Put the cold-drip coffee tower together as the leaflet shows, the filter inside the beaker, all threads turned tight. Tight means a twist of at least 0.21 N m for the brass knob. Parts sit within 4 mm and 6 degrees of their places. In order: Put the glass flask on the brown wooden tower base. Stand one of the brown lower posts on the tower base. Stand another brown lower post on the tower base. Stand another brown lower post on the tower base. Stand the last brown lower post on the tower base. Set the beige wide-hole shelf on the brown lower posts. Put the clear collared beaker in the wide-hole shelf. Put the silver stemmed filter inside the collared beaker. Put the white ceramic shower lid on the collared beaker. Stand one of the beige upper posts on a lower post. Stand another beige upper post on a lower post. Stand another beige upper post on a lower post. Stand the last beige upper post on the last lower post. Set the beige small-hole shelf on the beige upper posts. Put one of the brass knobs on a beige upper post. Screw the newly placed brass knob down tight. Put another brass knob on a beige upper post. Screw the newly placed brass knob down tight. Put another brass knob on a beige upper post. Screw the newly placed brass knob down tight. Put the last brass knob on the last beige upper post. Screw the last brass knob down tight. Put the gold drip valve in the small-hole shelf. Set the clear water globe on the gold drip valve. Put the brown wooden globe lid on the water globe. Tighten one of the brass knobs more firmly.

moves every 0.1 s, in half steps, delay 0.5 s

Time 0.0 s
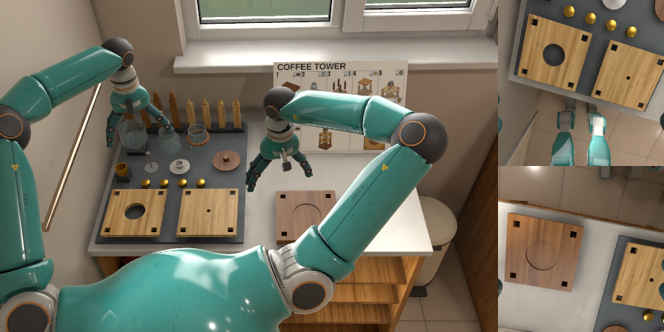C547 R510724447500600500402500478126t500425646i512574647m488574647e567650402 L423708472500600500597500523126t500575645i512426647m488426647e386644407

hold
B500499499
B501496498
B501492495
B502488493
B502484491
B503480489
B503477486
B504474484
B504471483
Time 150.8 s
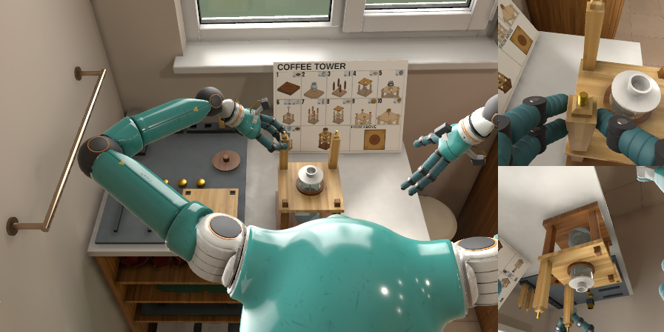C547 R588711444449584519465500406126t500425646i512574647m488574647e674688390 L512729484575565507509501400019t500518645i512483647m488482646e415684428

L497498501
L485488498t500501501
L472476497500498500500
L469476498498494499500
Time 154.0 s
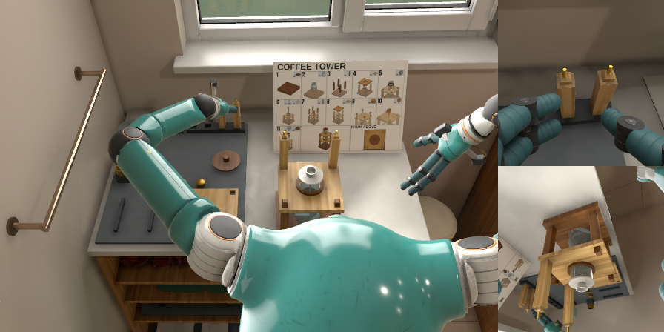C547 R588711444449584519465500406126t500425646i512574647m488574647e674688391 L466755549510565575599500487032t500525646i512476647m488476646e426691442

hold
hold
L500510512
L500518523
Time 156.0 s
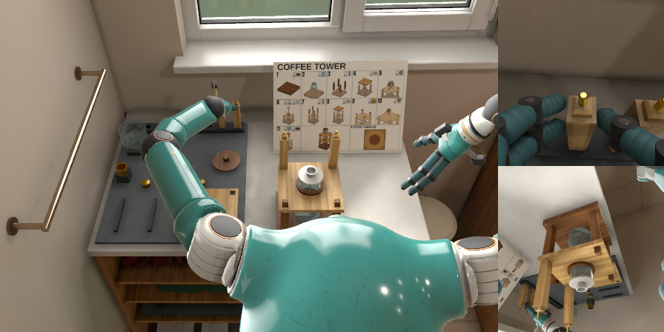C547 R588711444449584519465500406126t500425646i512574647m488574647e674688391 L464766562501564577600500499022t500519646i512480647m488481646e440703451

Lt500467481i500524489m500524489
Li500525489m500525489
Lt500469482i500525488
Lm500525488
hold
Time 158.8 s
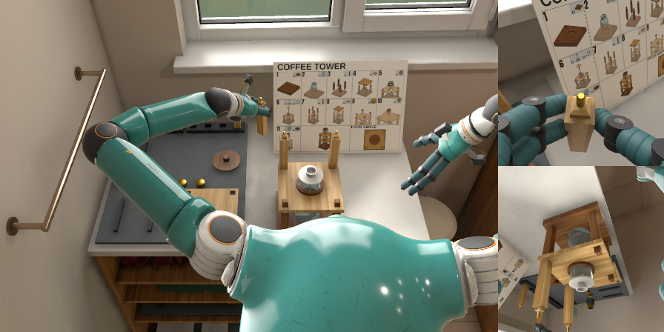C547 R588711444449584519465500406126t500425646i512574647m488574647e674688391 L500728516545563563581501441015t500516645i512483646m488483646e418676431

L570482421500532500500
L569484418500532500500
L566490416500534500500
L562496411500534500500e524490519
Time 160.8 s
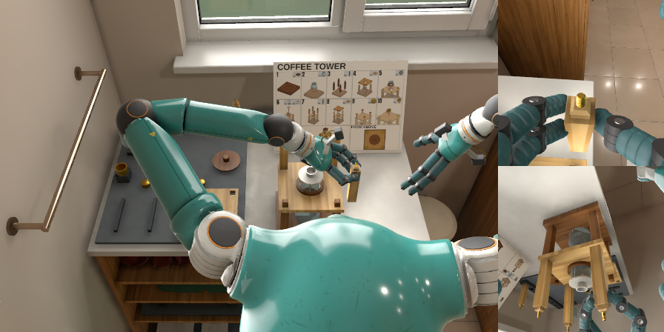C547 R588711444449584519465500406126t500425646i512574647m488574647e674688390 L554721449578563502501502400015t500516645i512483646m488483646e435672444

L467512504501494503500
L482514503
L496518500
L500512500
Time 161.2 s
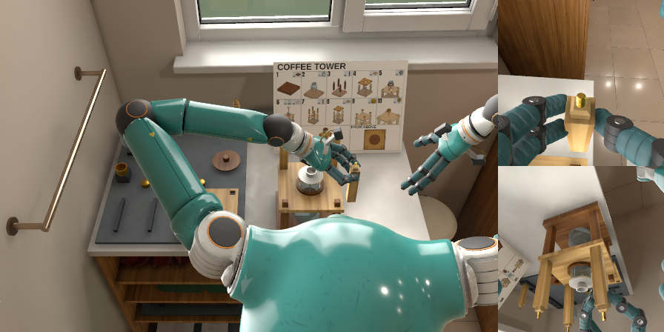C547 R589711444449584519465500406126t500425646i512574647m488574647e674688390 L553721449578563503502501400015t500516645i512483646m488483646e433672443

hold
hold
L500506500
L500512500501498498500
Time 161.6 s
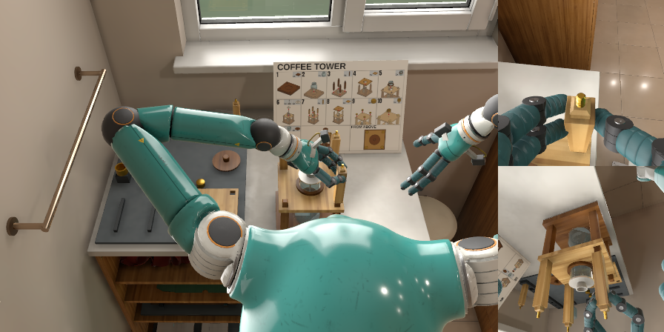C547 R588711444449584519465500406126t500425646i512574647m488574647e674688390 L546724450577563506506502400015t500516645i512483646m488483646e428673439

L500516500500496500500
L500516500
L500510500500498500500
hold
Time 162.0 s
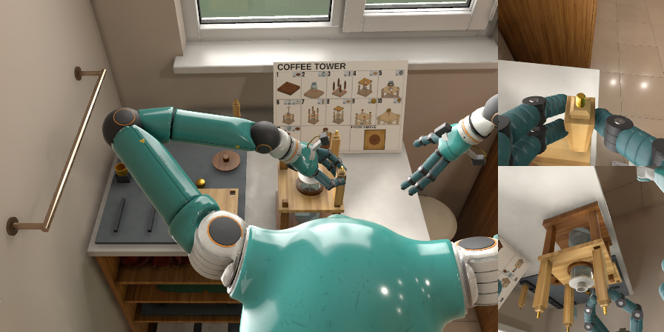C547 R588711444449584519465500406126t500425646i512574647m488574647e674688390 L546726450577564506506502400015t500516645i512483646m488483646e428674439

hold
L499506502
Lt500477489i500520492m500520492
L499504502t500492497i500507498m500507498
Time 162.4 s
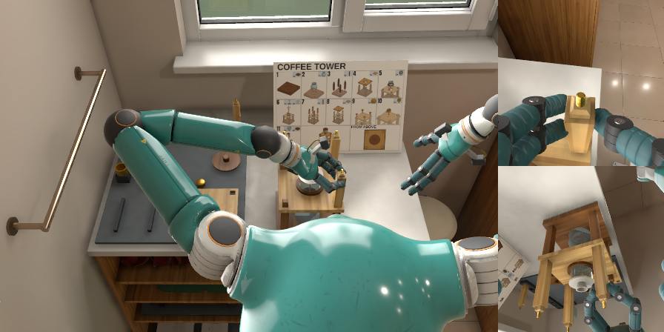C547 R588711444449584519465500406126t500425646i512574647m488574647e674688390 L546728449577563507508502400015t500516645i512483646m488483646e428676440

L497500501t500501500i500499500m500499500
Lt500502500i500498500m500498500
Lt500502500i500497500m500497500
Lt500503500i500496500m500496500
Lt500507500i500494500m500494500
hold
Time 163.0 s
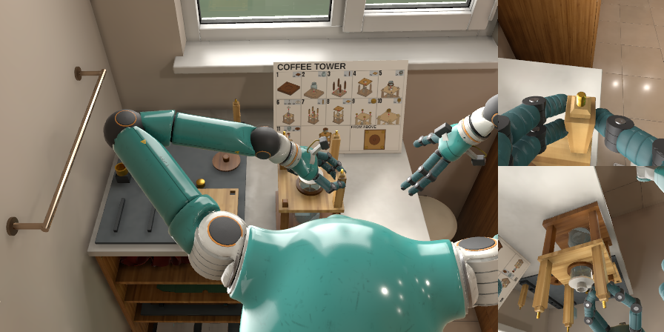C547 R588711444449584519465500406126t500425646i512574647m488574647e674688390 L546728450577563508508502400017t500517645i512483647m488483646e428676440

hold
L485486498
L469474498e471476467
L463470504500494500500
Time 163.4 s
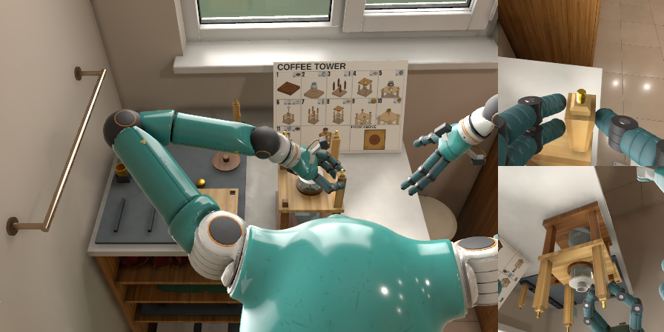C547 R588711444449584519465500406126t500425646i512574647m488574647e674688390 L546728450577563508508502400024t500520645i512479647m488479646e428676440

L467472513497486501500
L475474531496480502500
L477476551496476502500i500501500
L476478576497470501500t500497499i500503499m500503499
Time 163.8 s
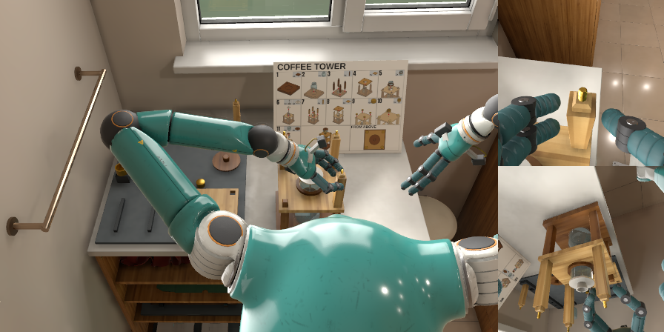C547 R589711444449584519465500406126t500425646i512574647m488574647e674688390 L544726449577563508509502400034t500526645i512475647m488475646e427675439

L473480593497466501500t500501500i500501500m500500501
L471484601499466502500t500497500i500502500m500502500e504490500
L471490604499466502500t500500501i500499500m500500501e512490507
L469500605499466502500
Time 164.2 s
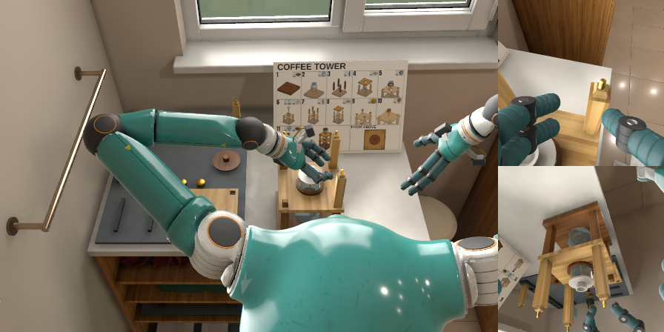C547 R588711444449584519465500406126t500425646i512574647m488574647e674688390 L537721454575564515520500402034t500526645i512475647m488475646e421671431

L463508601499466502500t500501500i500499500
L456518599499464502500
L452526593501464503500
L447536587501464503500
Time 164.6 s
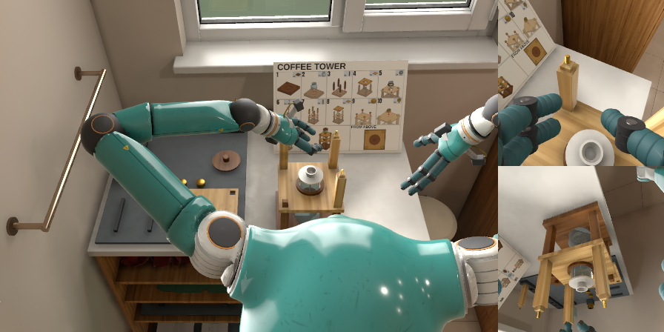C547 R588711444449584519465500406126t500425646i512574647m488574647e674688390 L530717475569565532543499410031t500524645i512477646m488476647e420669430

L442542582502464501500
L439546576502466501500e503520511
L437552572502466501500e503520511
L434554568502468501500
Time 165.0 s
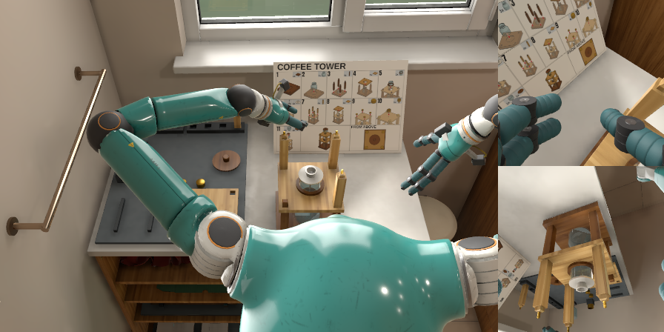C547 R588711444449584519465500406126t500425646i512574647m488574647e674688390 L521719497558566548565498424032t500525645i512476646m488476647e422670433

L434554565502468501500
L434554568502468501500
L436554569503468499500
L438554570503468499500
